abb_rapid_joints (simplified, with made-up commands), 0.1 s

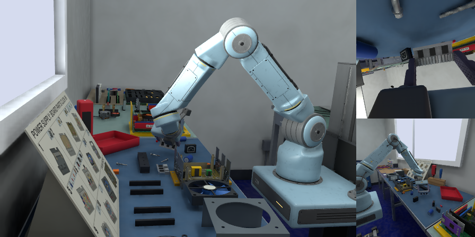R joints -18 42 -28 113 -49 62 -54, 466 -150 50, -34 -65 -68, 84 -53 9, 68. Torso joints 458. Base. Camera 693 1067 411, -18 -96 -21, -98 17 6
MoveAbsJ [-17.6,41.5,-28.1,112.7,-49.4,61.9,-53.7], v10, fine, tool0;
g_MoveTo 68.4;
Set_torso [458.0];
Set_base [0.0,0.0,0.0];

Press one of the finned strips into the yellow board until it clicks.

MoveAbsJ [-19.6,45.5,-29.2,110.1,-52.6,68.8,-57.7], v200, fine, tool0;
g_MoveTo 58.9;
Set_base [0.0,0.2,0.0];
